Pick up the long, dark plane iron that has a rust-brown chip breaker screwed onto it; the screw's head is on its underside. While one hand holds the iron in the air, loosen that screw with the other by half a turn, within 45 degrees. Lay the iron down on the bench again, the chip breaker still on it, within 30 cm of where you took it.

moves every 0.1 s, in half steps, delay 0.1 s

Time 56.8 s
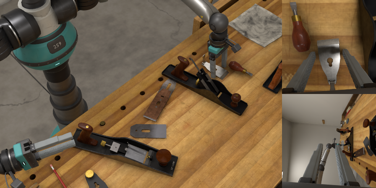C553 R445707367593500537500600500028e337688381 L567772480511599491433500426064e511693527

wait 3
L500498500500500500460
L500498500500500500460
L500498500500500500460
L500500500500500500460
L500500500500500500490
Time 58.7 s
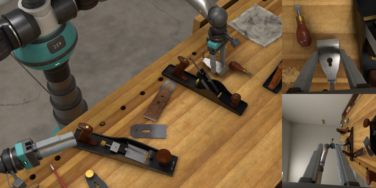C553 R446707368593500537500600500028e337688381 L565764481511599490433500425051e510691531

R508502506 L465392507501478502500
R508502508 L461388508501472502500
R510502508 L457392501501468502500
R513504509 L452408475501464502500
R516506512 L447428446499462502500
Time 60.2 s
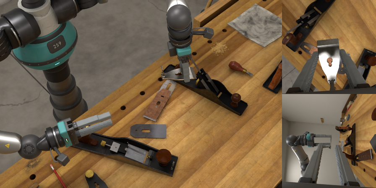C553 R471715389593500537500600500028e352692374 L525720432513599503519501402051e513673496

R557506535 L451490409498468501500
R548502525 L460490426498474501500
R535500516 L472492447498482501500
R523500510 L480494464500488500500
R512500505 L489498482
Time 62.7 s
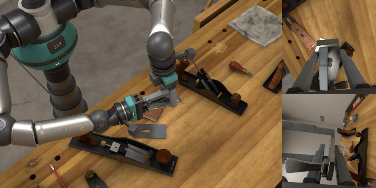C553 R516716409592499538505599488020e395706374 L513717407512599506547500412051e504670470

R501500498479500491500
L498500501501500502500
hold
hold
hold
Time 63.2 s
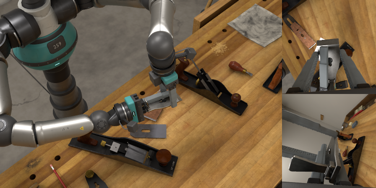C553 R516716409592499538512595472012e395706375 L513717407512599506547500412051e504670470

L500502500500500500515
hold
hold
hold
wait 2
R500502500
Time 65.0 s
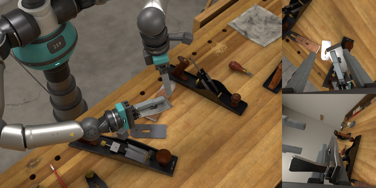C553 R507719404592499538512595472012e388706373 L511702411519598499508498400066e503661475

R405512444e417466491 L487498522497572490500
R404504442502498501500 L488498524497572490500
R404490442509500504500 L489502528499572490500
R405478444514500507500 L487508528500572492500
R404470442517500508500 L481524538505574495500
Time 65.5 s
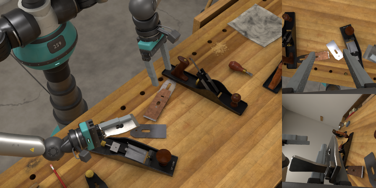C553 R481720388593499538510597477012e365698371 L508703418521596483442499419066e509663490

R407466444517500508500 L476540552512572497500
R407464444517500508500 L474550558515572500500
R409462443519500508500 L471556561517572502500
R418466449516500506500 L472560565519570501500
R432472460514500505500 L472560565519570501500
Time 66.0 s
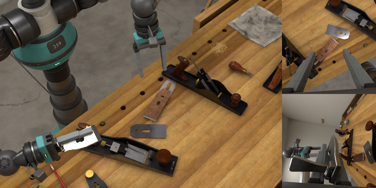C553 R455710373593500537503600493012e344689378 L501715433509598484403505475066e513672504

R451480469510500506500 L472560565517572502500
R468486479505500505500 L475564562517570502500e500526533
R485492489502500501500 L489580546517560502500e501528520
R497498497 L502594524513548501500
R501500498 L515590500508530500500
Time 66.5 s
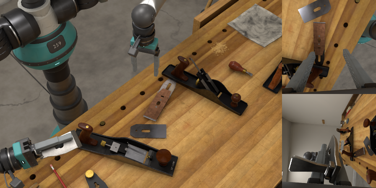C553 R445706367593500537500600500012e336689382 L495735448500600498407501537066e514680514

L523574484
L520554480
L514536484
L508518492
hold
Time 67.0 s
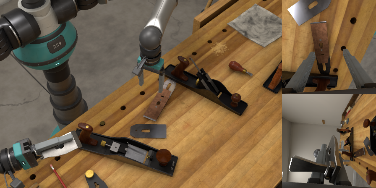C553 R445706367593500537500600500012e336689382 L499751445500600500411499545066e515688511

hold
hold
L507518496
L514538492
L520556489500502500500
L521564486
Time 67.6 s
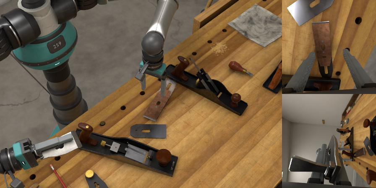C553 R445706367593500537500600500012e336689382 L502756444500600500411500545066e515690510

L518560489
L511548493
L506534498
L502520499
L500508500
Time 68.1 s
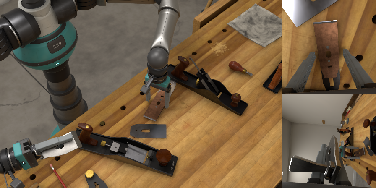C553 R445706367593500537500600500012e336689382 L505770442500600500411500546066e515696507

L500502500
L500500500500502500500
hold
L500500500500500500500
hold
L500502500
L500506500
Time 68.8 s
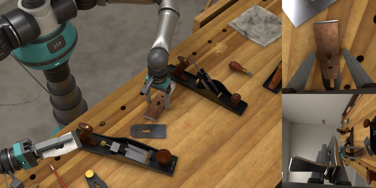C553 R445706367593500537500600500012e336689382 L505770442500600500411500546066e515696507

L500508500
L500506500
L500506500
L500506500
L500506500
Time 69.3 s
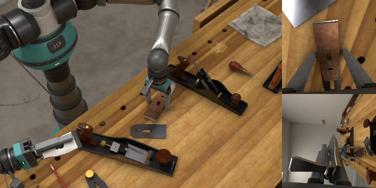C553 R445706367593500537500600500012e336689382 L505772442500600500411500546066e515697507

L500500500
hold
hold
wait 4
L500498500500500500460
L500498500500500500460
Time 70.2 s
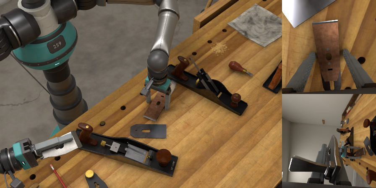C553 R445706367593500537500600500012e336689382 L505772442499600500411500546066e515697507

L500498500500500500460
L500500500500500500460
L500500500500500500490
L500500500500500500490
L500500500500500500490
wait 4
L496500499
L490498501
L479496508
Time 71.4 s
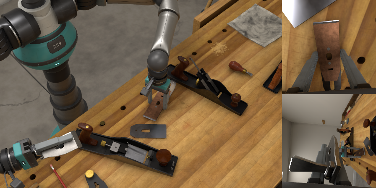C553 R445706367593500537500600500012e336689382 L505772442500600500411500546051e515697507

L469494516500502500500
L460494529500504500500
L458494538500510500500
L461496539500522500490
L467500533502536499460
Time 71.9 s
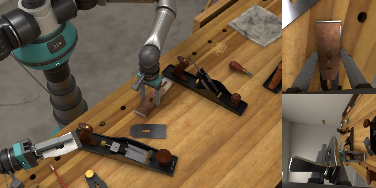C553 R445706367593500537500600500012e336689382 L497771447500600499415500552054e514697511

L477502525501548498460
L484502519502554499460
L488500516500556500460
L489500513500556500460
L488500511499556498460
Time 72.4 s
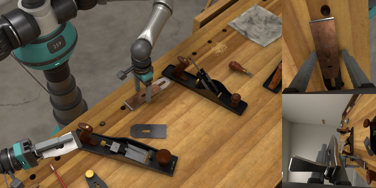C553 R445706367593500537500600500012e336689382 L491771453500600500446500584060e514697515

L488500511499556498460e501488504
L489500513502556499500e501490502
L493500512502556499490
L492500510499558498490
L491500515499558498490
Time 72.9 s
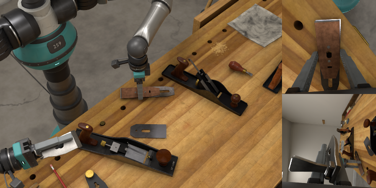C553 R445706367593500537500600500012e336689382 L488771457500600500496500600051e514695517

L489500515499558498490
L489500513499556498490
L491500513500556500500
L491500513502556499500
L489500513499556498500
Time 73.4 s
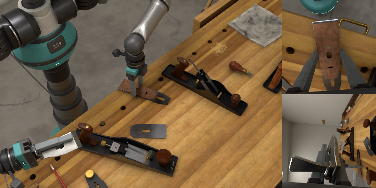C553 R445706367593500537500600500012e336689382 L485771460500600499549501587051e513695520

L488500511499556498500
L489500513499556498500e499492504
L491500513499554498500
L493502512500548500500
L494506510500538500500
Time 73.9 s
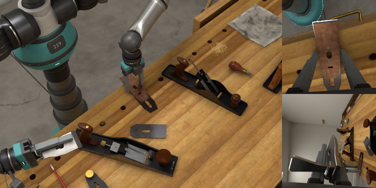C553 R445706367593500537500600500012e336689382 L482771463500600499587500550051e513694522

L496508507502520499500
L497510505502506499500
L497510505
hold
hold
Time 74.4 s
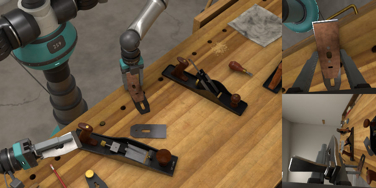C553 R445706367593500537500600500012e336689382 L482771464501600499594500533051e513694522

L500500500500500500500
hold
hold
hold
L500500500500500500517
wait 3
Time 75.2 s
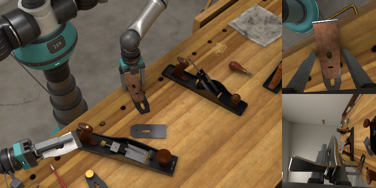C553 R445706367593500537500600500012e336689382 L482771464501600499594500533068e513694522

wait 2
R500498500 L500498500
R500490500e500490500 L500490500e500490500
R500476500e500476500 L500478500e500476500
R500464500e500464500 L500466500e500464500
R500456500e500458500 L500456500e500458500
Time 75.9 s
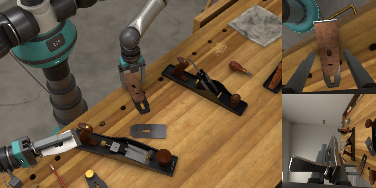C553 R445703367593500537500600500012e336686382 L482767464501600499594500533068e513691522

R500448500e498454501 L500446500e501452502
R500448500e498456501 L500448500e501454502
R500458500e498460501 L500460500e500460500
R500460500e500462500 L502460499e500460500
R500462500e500460500 L502462499e500460500
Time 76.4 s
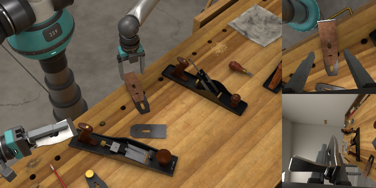C553 R445690367593500537500600500012e336675382 L482754464500600499594500533068e513679523

R499460502e500458500 L500458500e500460500
R501458502e500458500 L500460500e500460500
R500456500e500458500 L500458500e500458500
R500460500e500458500 L500460500e500458500
R500458500e500456500 L500458500e500456500
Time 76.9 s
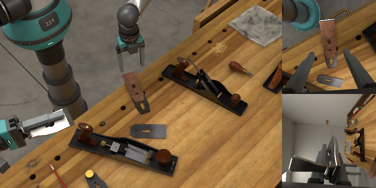C553 R445678367593500537500600500012e336663382 L482742464501600499594500533068e513668523

R500458500e500456500 L500458500e500456500
R500462500e502456499 L500464500e499458498
R500476500e502464499 L500476500e501468498
R500488500 L498490501
hold
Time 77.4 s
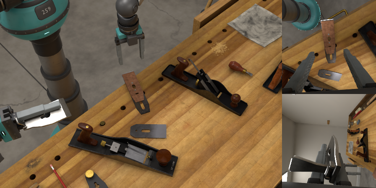C553 R445669367593500537500600500012e336652382 L482734464501600499594500533068e513657522

R500498500
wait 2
L500498500
Le496518507
Le493532512
Le493532514
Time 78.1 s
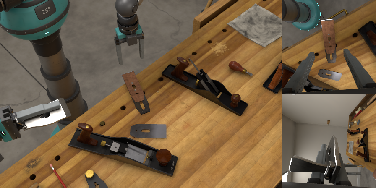C553 R445669367593500537500600500012e336651382 L482733464500600499594500533068e512658523

Le494526510
Le492530510
Le491530506
Le492530508
Le490532509
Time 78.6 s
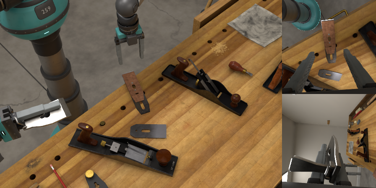C553 R445669367593500537500600500012e336651382 L482733464500600499594500533068e510667525

Le489530507
L500500500500498500500e487532507
Le485536506
Le485536506
Le485538504
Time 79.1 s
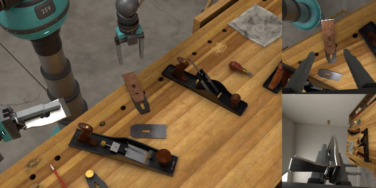C553 R445669367593500537500600500012e336651382 L482733464500600499594500534068e507676527

Le482540503
Le478542502
Le475544500
L501502502e471548499
Le468550496
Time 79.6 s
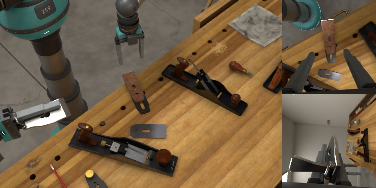C553 R445669367593500537500600500012e336651382 L482733464500600499594500534068e501687528

L500502500498496501500e476534502
L499504498493484506500e491500521
L498508499485472512500
L497514497477460516500
L497516497474450519500
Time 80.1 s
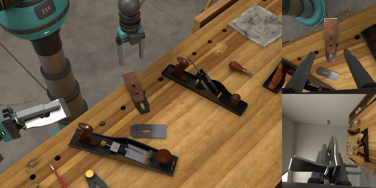C553 R445669367593500537500600500012e336651382 L482735464496600493590507544068e496691533

L498514494473446522500
L498514494471446522500
L501516496471448522500
L499516496471448522500
L501516496471444522500
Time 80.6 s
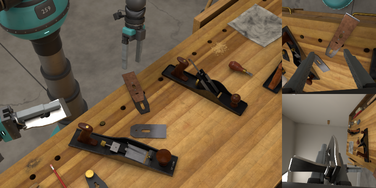C553 R445669367593500537500600500012e336651382 L481739462487592463554538575068e488682552

L503518497469438525500
L504518501467436525500
L505518503467436525500
L504518501466436528500
L504520501466438529503
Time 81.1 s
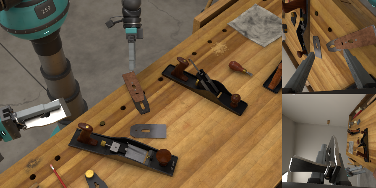C553 R445669367593500537500600500012e336651382 L481744461499574433496567574068e459689564

L502518501465448534500
L499514502465460538500e466496505
L502514506465468540500e491492506
L502516508469474539500e473510493
L500514506473478538500e436534469
